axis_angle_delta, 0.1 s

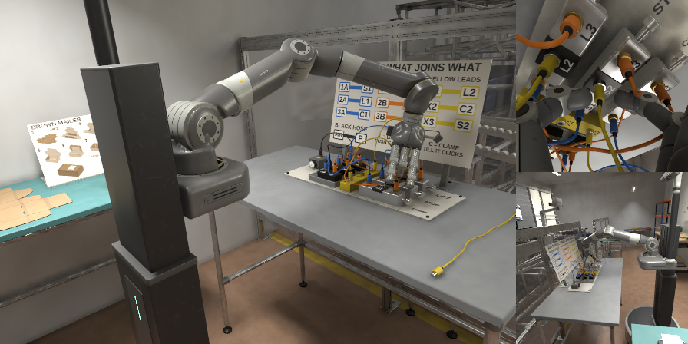R 696 -175 78, -13 15 -98, -84 -55 3, 25, tips 0 -24 158, 30 120 161, 0 25 159, -30 125 157. Base. Camera -375 -801 521, 58 75 -32, 77 -63 -8

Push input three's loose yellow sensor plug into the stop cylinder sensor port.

position: -0.2 -0.7 2.0; gripper: 3.0; thumb: 0.0 -0.3 0.0; index: 0.0 0.4 -0.3; middle: 0.0 0.3 0.0; ring: 0.0 0.0 0.0
